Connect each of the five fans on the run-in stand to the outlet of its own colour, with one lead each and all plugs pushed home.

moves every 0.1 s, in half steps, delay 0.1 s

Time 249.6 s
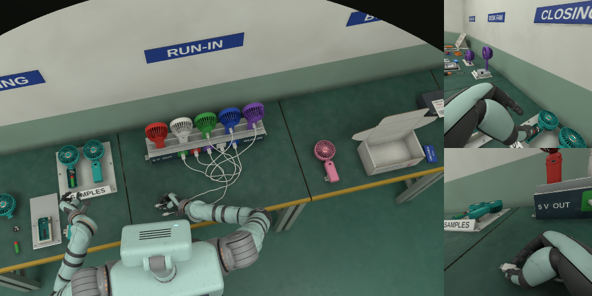C566 R445970390421557480477502597002t513529604i513550606m506537561e548913358 L370903381507558581600499492011t513477604i513444606m505464562e367917285

Rm500500497
hold
R500496498
R502482498m500500497
R502462500500502500500t501510497i502488496
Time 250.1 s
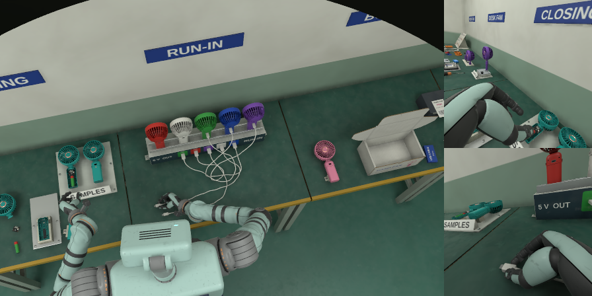C566 R445970390421557480477502597001t513530604i513550605m506537557e548913358 L370903381507558581600499492011t513477604i513444606m505464562e367917285

R504444502500514500500t500506498i501493498
R508432502500526500500t500505498i501494498m500501498
R510428502500532500500t500506498i501493498m500501499
R510426502502534500500t500508498i501492498
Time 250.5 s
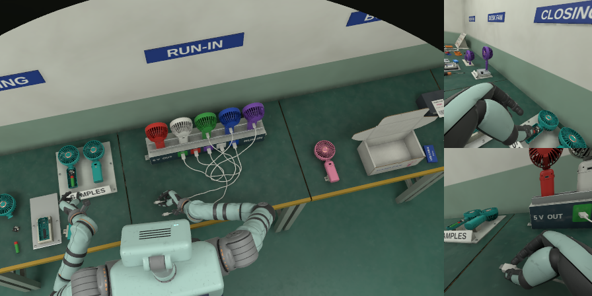C566 R446959391419558488487502599002t513529604i513550606m506537554e552908362 L370903381507558581600499492011t513477604i513444606m505464562e367917285

R508426504502536500500t500509497i501491497e500508488
R510428506500536500500t501510497i502489496m500500499
R512434508500536502500t501511496i502488495
R514440513502536502500t502513496i502487495
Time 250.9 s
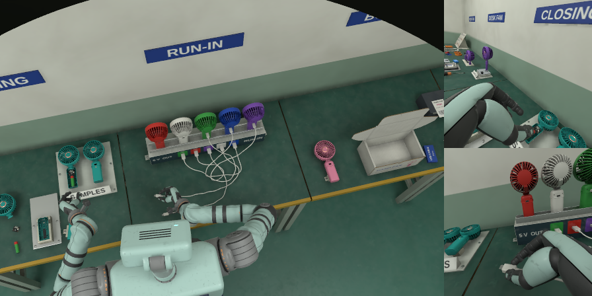C566 R448943393419558510514502599002t512529604i513550606m506538553e553908361 L370903381507558581600499492011t513477604i513444606m505464562e367917285

R517446519502536500500
R519452525502536500500
R523462531502538500500
R527468537502538500500
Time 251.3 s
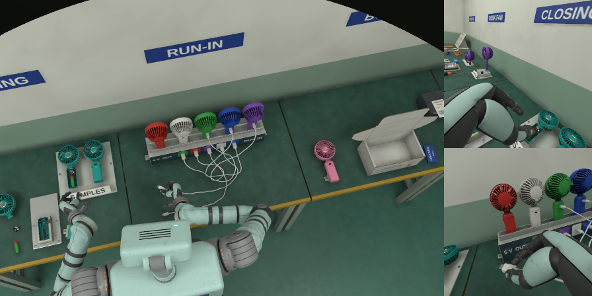C566 R452932398425558532540501592002t513529604i513549605m506538553e549911360 L370903381507558581600499492011t513477604i513444606m505464562e367917285

R530476541500536500500
R532482545500536500500
R536488551502536500500
R538494555502538498500
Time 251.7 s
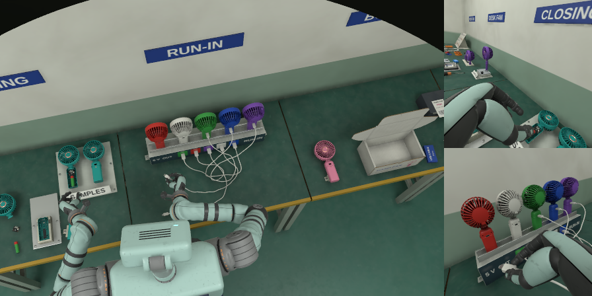C566 R458927408436558551563502577002t513529604i513549605m506538553e544912361 L370903381507558581600499492011t513477604i513444606m505464562e367917285

R540496556502538498500t502512496i502489496
R540498556502536500500t502513495i502488495
R540498558502536500500
R538498561500536500500e475488523
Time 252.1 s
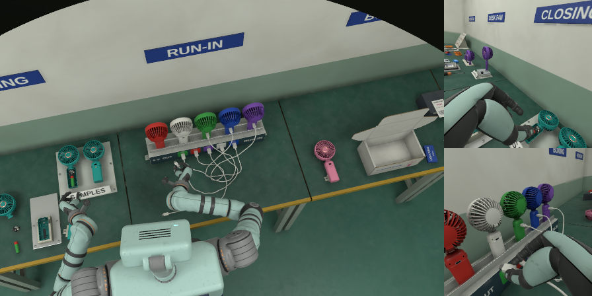C566 R468926421453557567582501557002t513529604i513550605m506538553e540912363 L370903381507558581600499492011t513477604i513444606m505464562e367917285

R530502559500536500500i502487496e467486527
R516506557500534500500
R502510552500532498500
R492510544502528498500
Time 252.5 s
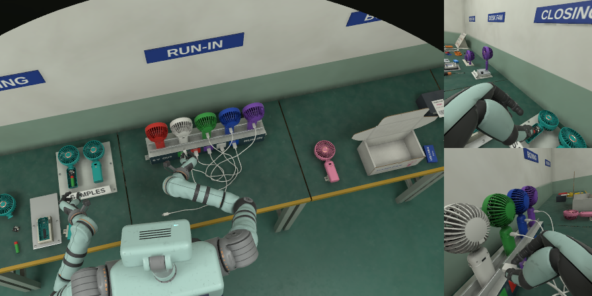C566 R474928435473557577594501533001t513530604i513550606m506538553e532910368 L370903381507558581600499492011t513477604i513444606m505464562e367917285

R491506536502518500500
R493502528
R497500514
Rt501510497i502488496
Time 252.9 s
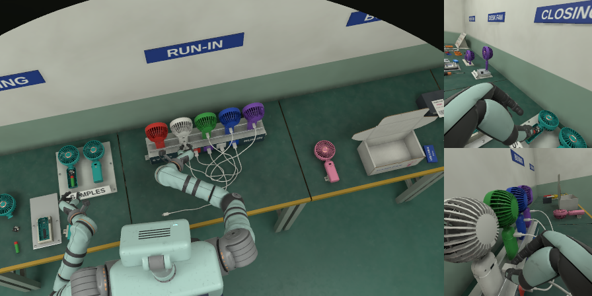C566 R473930444485557581598500519001t513530604i513550606m506538553e522907371 L369903381507558581600499492011t513477604i513444606m505464562e367917285

Rt500505498i501492497
R502496498t500504499i501493498m500500501
R500496500498502500500i501494498
R498490504492506496500m500500502
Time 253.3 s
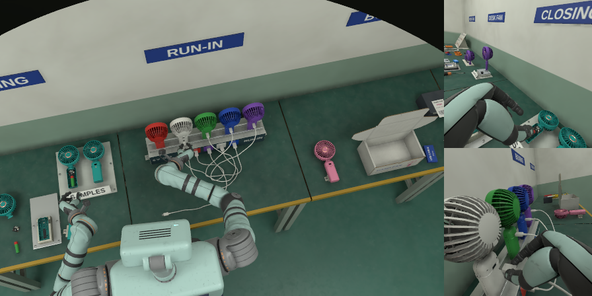C566 R473930444484557581598500519003t513529604i513550605m506538553e521907371 L370903381507558581600499492011t513477604i513444606m505464562e367917285

R496486508486508491500t501506498
R496490508488506494500
R498496506
R502500504
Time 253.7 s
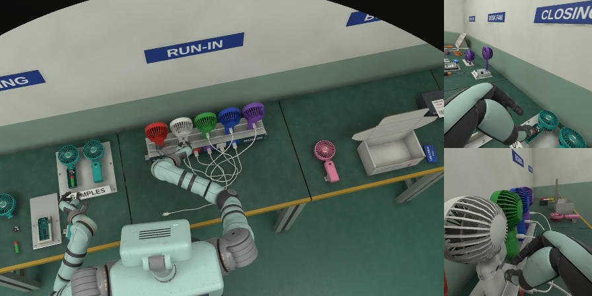C566 R472929446490564577599497515003t513529604i513550605m506538554e517904374 L370903381507558581600499492011t513477604i513444606m505464562e367917285

R504502502
R504504504
R502504504
R500500504
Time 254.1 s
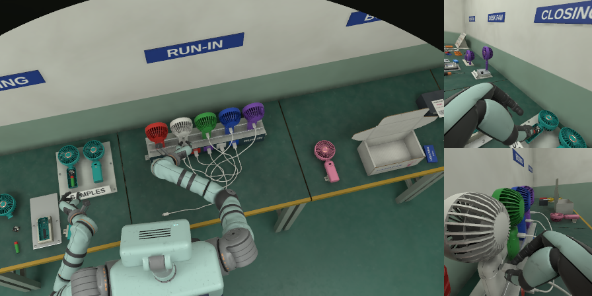C566 R472930447491564576599497515003t513529604i513550605m506538555e516904374 L370903381507558581600499492011t513477604i513444606m505464562e367917285

hold
R500496504t500506498i501493498
R500496504t500508498i501492498
Rt501509498i502490497m500500499
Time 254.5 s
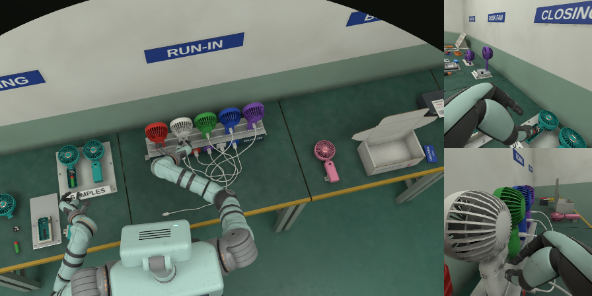C566 R472930448491564576599497515002t513529604i513550605m506538555e515904374 L370903381507558581600499492011t513477604i513444606m505464562e367917285

Rt502510497i502489496
Rt502511497i502487496
Rt503512496i502486495m500500499
Rt503514495i503484494
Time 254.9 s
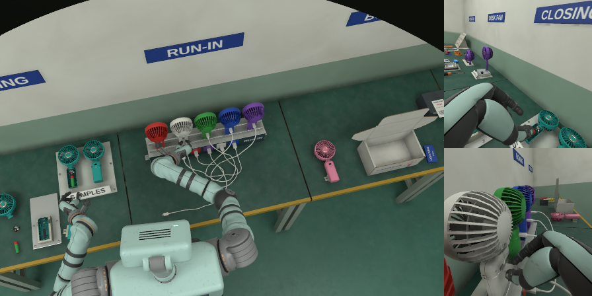C566 R472930448491564576599497515002t512530604i513550605m506538554e515904374 L370903381507558581600499492011t513477604i513444606m505464562e367917285

R502498502502500500500t503515494i503483493
R502498504504498502500t503516494
R500498506
R500500506i503483493
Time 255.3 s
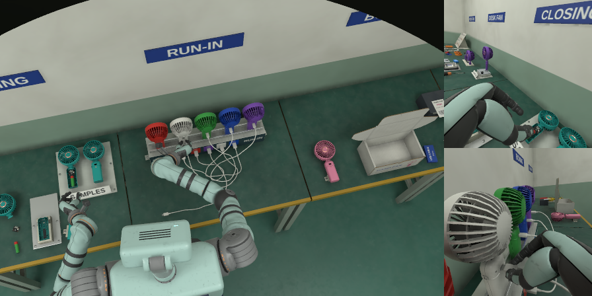C566 R472930448490563577599497515001t512530604i513550605m506538553e515904374 L370903381507558581600499492011t513477604i513444606m505464562e367917285

hold
hold
hold
R500500506510502506500t505521491i505478490
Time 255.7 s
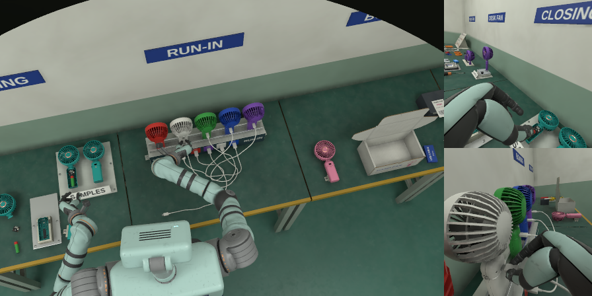C566 R472930448490563577599498515001t511530604i513550605m506538553e515904374 L370903380507558581600499492011t513477604i513444606m505464562e367917285

R498500508518506513500t505523490i505476489
R498500508521508515500
R498502508522510513500e490502498
R496504510524510511500e488498500
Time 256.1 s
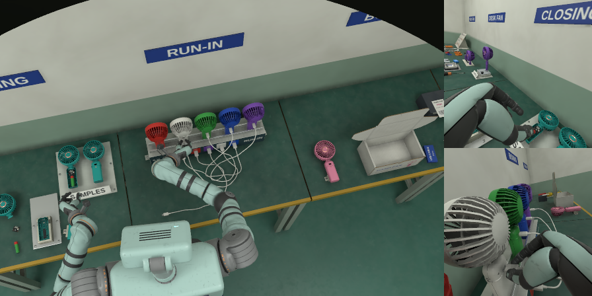C566 R471930449489555583599502512000t511531603i513550605m506538553e515906372 L370903380507558581600499492011t513477604i513444606m505464562e367917285

R496502512524508511500
R498502512514506509500
R498502512504506506500t504522490i505474487
R497500514
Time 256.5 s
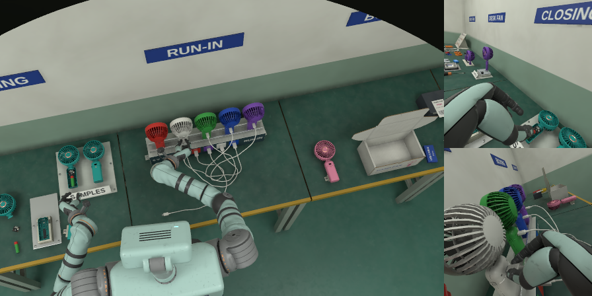C566 R471930449491540591599510506000t511531603i513550606m506538553e513906371 L370902380507558581600499492011t513477604i513444606m505464562e367917285

hold
hold
hold
R500500506t506519492i504477489
